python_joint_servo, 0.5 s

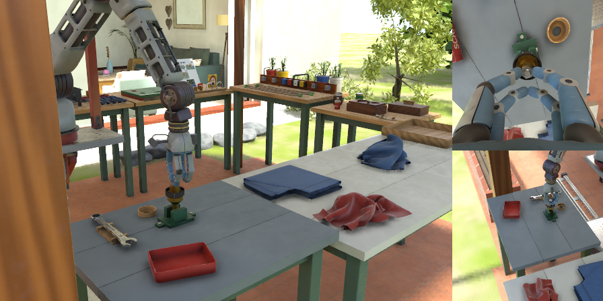R joints -22 39 110 0 30 -143, 675 195 133, 0 0 -100, -97 26 0, 14, tips 19 -15 147, 18 15 146, -18 6 143, -18 -6 143. Torso joints 556. Camera 1692 -491 590, -73 62 -29, 65 76 0
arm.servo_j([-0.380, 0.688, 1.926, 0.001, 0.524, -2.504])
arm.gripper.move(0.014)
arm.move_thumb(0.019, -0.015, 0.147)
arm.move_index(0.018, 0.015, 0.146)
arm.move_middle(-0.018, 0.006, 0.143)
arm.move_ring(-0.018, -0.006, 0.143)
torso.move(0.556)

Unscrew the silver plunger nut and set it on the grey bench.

arm.servo_j([-0.386, 0.678, 1.948, 0.002, 0.513, -2.905])
arm.gripper.move(0.000)
arm.move_thumb(0.019, -0.003, 0.142)
arm.move_index(0.018, -0.002, 0.140)
arm.move_middle(-0.018, -0.001, 0.140)
arm.move_ring(-0.018, 0.002, 0.139)
